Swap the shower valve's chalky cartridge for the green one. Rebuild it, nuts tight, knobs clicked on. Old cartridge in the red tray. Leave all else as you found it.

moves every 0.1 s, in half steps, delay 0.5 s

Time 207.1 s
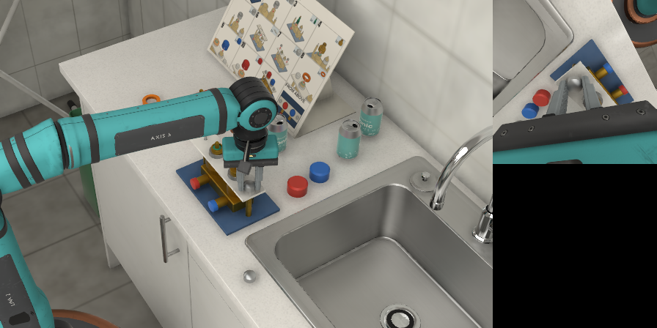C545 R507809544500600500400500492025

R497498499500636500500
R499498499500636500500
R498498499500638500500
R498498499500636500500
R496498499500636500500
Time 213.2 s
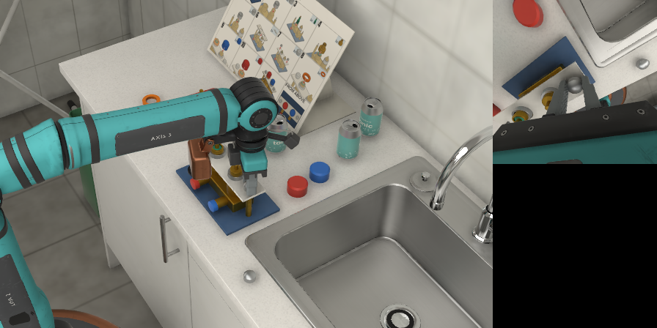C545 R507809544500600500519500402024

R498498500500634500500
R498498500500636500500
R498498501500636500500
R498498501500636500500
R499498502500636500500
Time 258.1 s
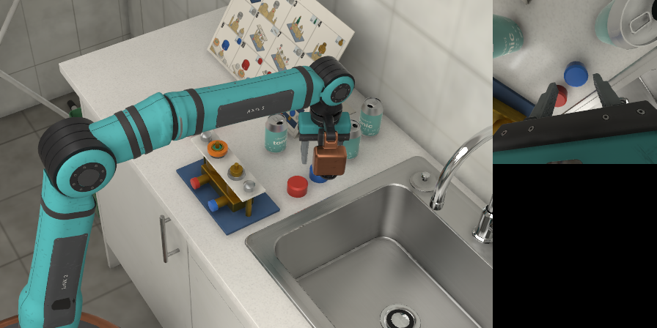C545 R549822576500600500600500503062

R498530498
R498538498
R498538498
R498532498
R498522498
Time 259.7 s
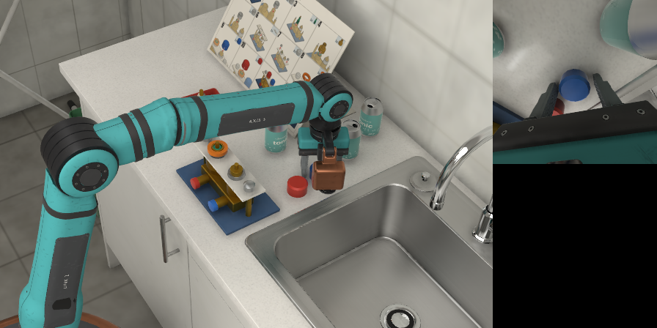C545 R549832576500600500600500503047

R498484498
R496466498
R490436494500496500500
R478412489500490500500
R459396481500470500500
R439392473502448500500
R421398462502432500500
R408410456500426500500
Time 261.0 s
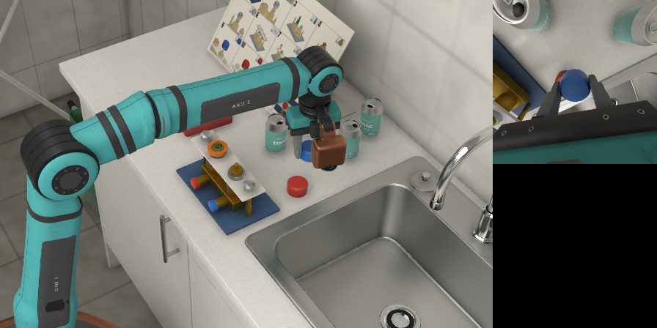C545 R538808571500600500594500535047

R397486453498454501500
R422506464498474501500
R449520477
R475520488
hold
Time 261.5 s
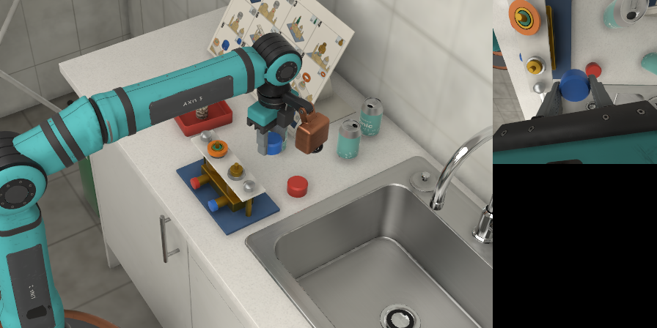C545 R514795561501600500561499580047

hold
hold
R496508500
R494518501
R496528500
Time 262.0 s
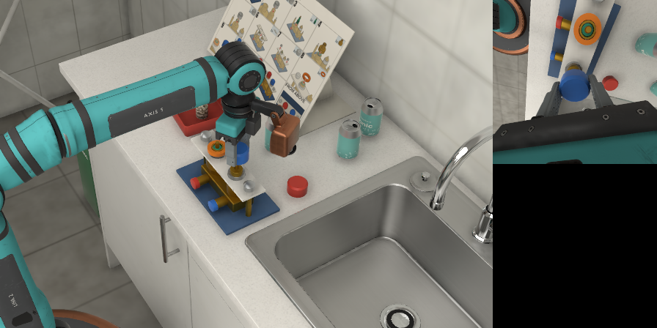C545 R501797554500600500547500588047

R497528499
R499524498502500499500
R497522499
R497518499
R497518499
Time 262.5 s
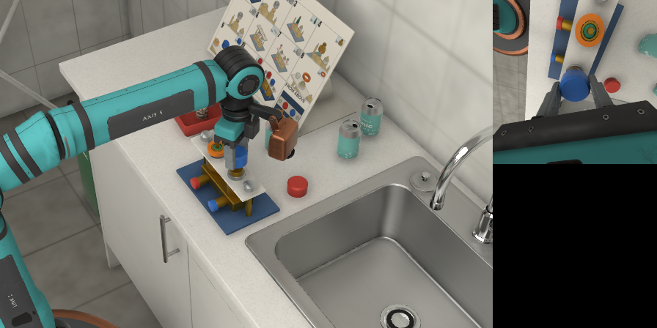C545 R500800555500600500547500588047

R497518499
R497522499
R497522499
R497520499
R497510499
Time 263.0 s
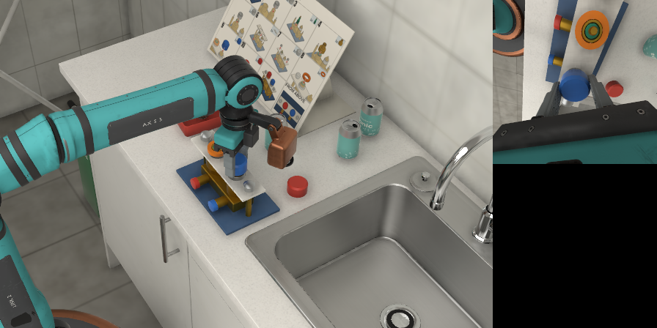C545 R500804555501600500547499588047

R497498499
R497494499
R497492499
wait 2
R497494499
R497496499500500500515
hold
R497498499
hold
R499496498
R497470499
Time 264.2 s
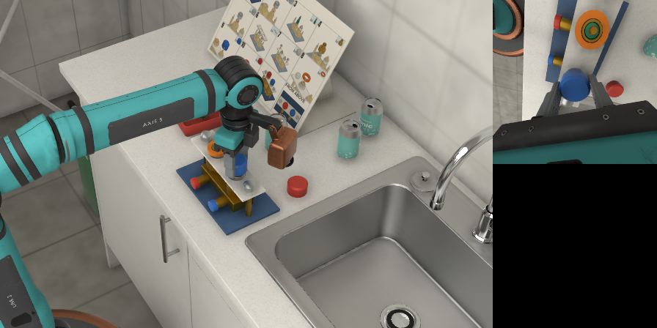C545 R500805555500600500547500588047

R504444500
R535432511
R575440521
R616468533
R632498538
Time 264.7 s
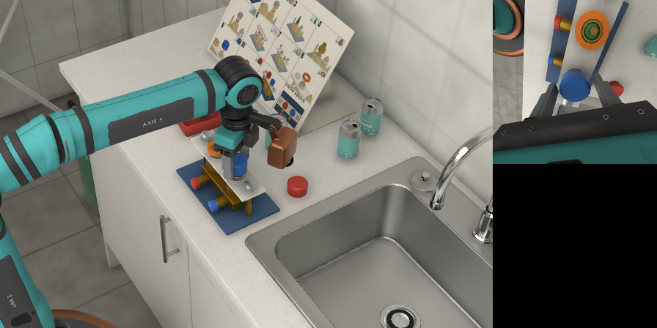C545 R500804555500600500547500588062

R628544536
R612580531
R582610522
R555622514
R529612507
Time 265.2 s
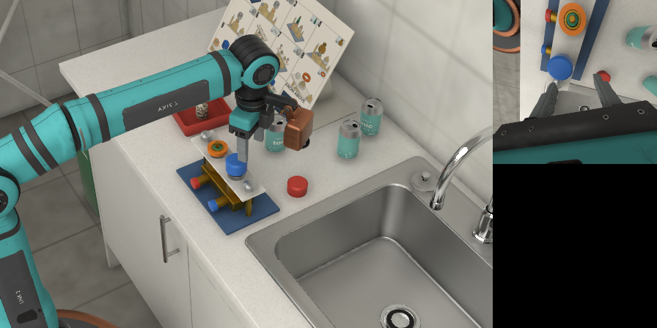C545 R514793559500600500547500588062

R513586502
R502550499
hold
hold
hold
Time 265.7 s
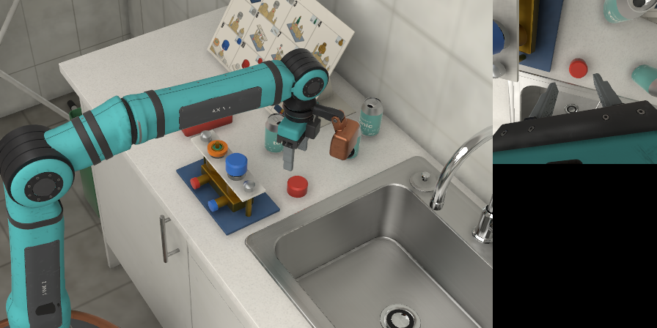C545 R534813564500600500547500588062

hold
R499506498
R501516497
R501530497
R500540500
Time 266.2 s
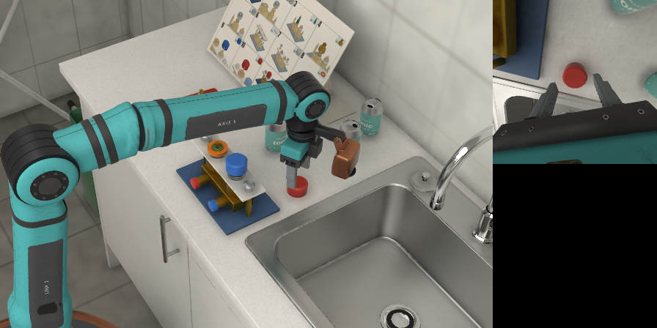C545 R535822565500600500547500588062

R498538501
R497532499
R498520496
R499514498
hold
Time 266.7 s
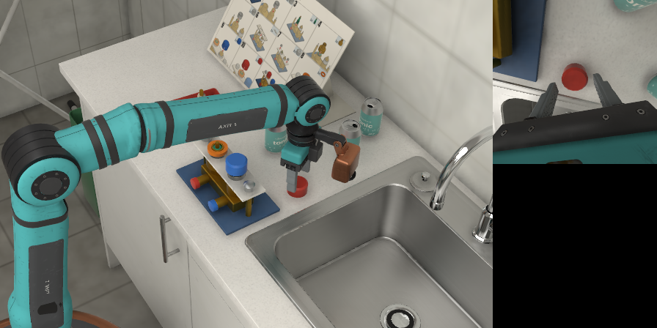C545 R535827565500600500547500588062

hold
hold
R498496496500500500473
hold
hold
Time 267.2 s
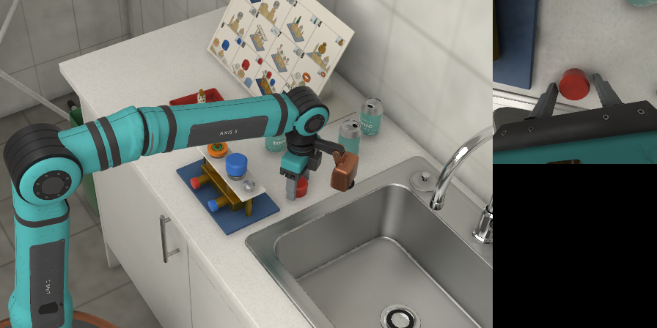C545 R535832565500600500547500588062

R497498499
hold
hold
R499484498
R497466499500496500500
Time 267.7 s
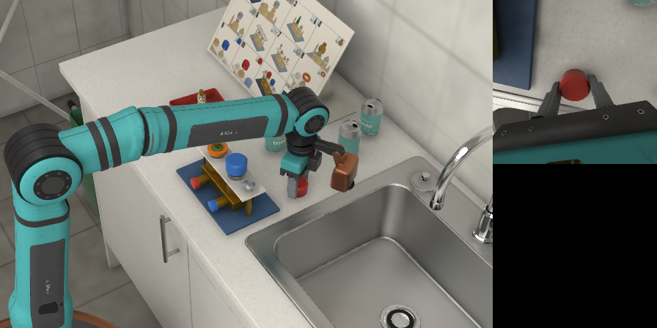C545 R535832565500600500547500588047

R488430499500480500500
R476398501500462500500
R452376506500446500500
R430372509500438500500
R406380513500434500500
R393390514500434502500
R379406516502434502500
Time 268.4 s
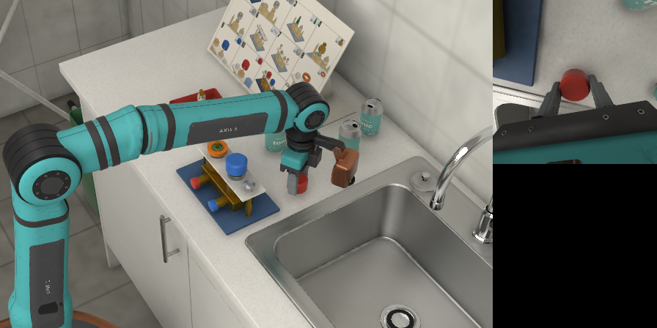C545 R535825565500600500542500591047

R372424518502436502500
R365454519500438500500
R372482519500442500500
R404516515499450502500
R442538509501464503500
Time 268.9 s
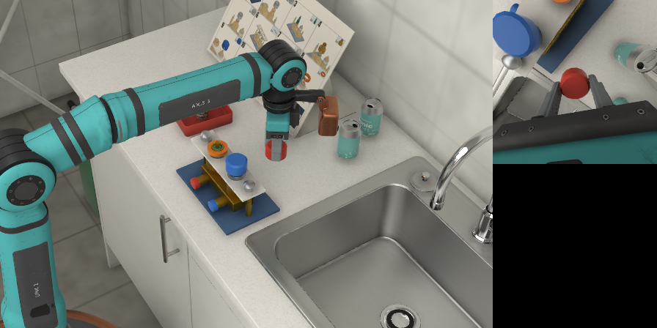C545 R517799568501600500495500600047

R477536502501480503500
R491520500
hold
hold
hold
